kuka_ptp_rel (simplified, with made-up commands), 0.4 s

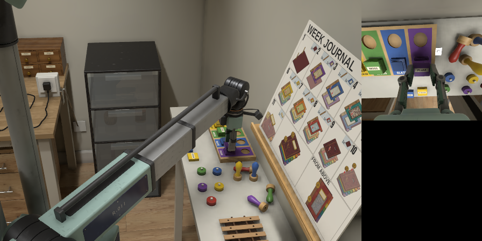R joints -61 94 173 178 0 -94 46, 437 710 910, 0 0 -100, 27 -96 0, 37. Torso joints 588. Base. Camera 402 -551 1788, -10 84 -53, 99 14 3

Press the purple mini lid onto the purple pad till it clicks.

PTP_REL {A1 0.00, A2 -0.94, A3 -0.4, A4 -0.4, A5 0.00, A6 0.94, A7 0.00}
GRIP(28.1)
